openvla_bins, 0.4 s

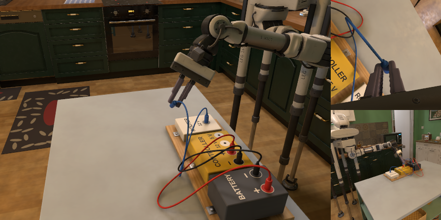R 27 -25 776, -48 87 13, -88 -47 -12, 12. Base. Camera 544, 0 -87 -49

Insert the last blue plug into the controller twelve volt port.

183 131 121 84 162 145 1 128 128 128
